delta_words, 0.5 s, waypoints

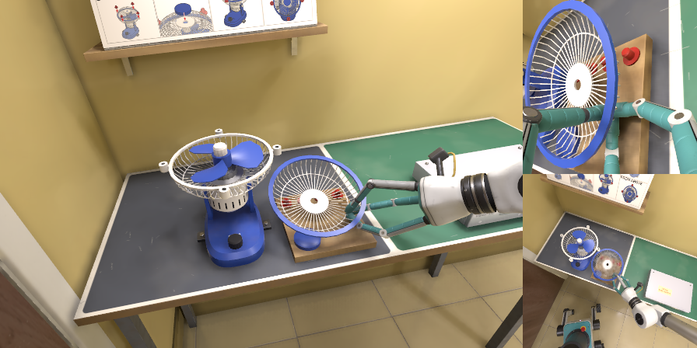R 149 417 445, -71 53 46, 49 84 -22, 0, tips 0 -5 196, 4 2 199, -1 4 199. Base. Camera 454, -4 57 82, 100 8 0

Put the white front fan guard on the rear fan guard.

R right 69 up 60 near 3 tipnear 1 cw 9 tipleft 12 open 94t500542475i444468454m555465453
